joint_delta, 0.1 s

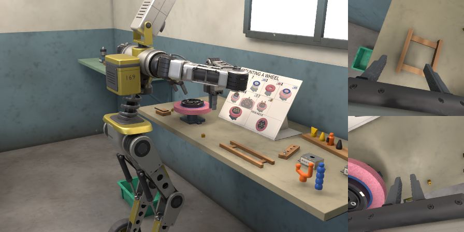R joints 79 58 -81 134 -95 94 83, 315 -193 120, 0 0 -100, -13 -99 0, 20. L joints 82 69 -96 133 -132 73 77, 417 253 95, 50 5 -87, 9 -100 0, 82. Torso joints 408. Base. Camera -749 -1562 619, 50 81 -30, 85 -52 0

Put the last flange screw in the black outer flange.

R478622508484494472344500 B500500500
